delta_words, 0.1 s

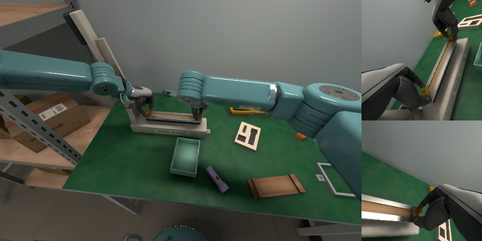R 73 404 389, 0 100 0, 57 0 82, 11, tips 14 29 124, 16 64 125, 6 45 63. L -142 403 411, 0 100 0, -57 0 -82, 11, tips 16 -29 124, 16 -64 126, 7 -45 62. Base. Camera 513, 0 75 66, 100 0 0

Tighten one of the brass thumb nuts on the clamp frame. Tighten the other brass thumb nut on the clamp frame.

R left 1 up 1 away 1 ccw 1 close 11t502506499i501494499m500500500 L away 1 ccw 1 close 11t501493498i501507498m500500501 B500500500
